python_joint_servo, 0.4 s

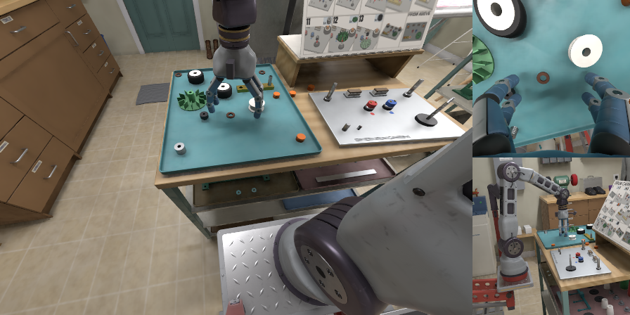R joints -19 1 121 0 59 129, 681 124 44, -1 0 -100, -34 -94 1, 105, tips 18 -59 147, 18 62 147, -18 62 147, -18 -62 147. Torso joints 156. Base. Camera 318 179 317, 57 -9 -81, -16 -99 0
arm.servo_j([-0.329, 0.017, 2.111, -0.002, 1.022, 2.248])
arm.gripper.move(0.105)
arm.move_thumb(0.018, -0.059, 0.147)
arm.move_index(0.018, 0.062, 0.147)
arm.move_middle(-0.018, 0.062, 0.147)
arm.move_ring(-0.018, -0.062, 0.147)
torso.move(0.156)
base.move(0.000, 0.000, 0.000)

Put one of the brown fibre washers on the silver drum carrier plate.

arm.servo_j([-0.378, 0.020, 2.125, -0.003, 1.009, 2.206])
arm.gripper.move(0.081)
arm.move_thumb(0.018, -0.050, 0.147)
arm.move_index(0.018, 0.044, 0.147)
arm.move_middle(-0.018, 0.044, 0.147)
arm.move_ring(-0.018, -0.046, 0.147)
